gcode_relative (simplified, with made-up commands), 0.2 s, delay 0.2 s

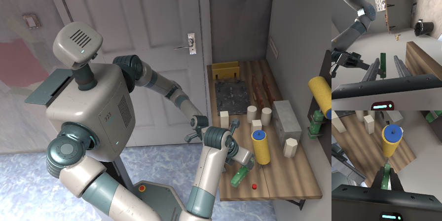R 600 28 145, 34 34 -88, 87 -47 16, 23. L 506 34 99, 54 -84 0, 0 0 -100, 54. Base. Camera 616 -579 997, -33 66 -67, 94 30 -16

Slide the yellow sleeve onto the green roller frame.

T1 G91 G1 X-6.1 Y1.5 Z-12.5 A-0.6 B1.8 C-1.4 S15.6
